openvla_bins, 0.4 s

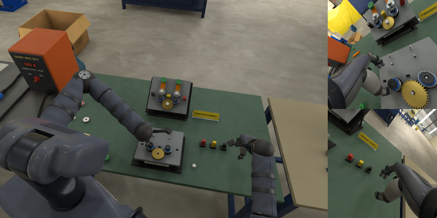R 345 193 929, -4 67 74, 21 -72 66, 48, tips 15 15 124, 24 78 126, 6 78 125, -10 40 65, -21 39 59. L -82 142 994, -4 67 74, 11 74 -67, 67, tips 13 -2 124, 24 -84 125, 6 -84 125, -10 -40 66, -21 -39 60. Base. Camera 938, 4 -67 -74

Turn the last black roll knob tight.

128 128 128 128 128 128 128 128 128 128 128 128 128 128 128 128 128 128 128 128 128 128 148 122 135 128 128 128 151 128 124 128 128 128 128 128 128 128 128 128 128 128 128 128 128 128 128
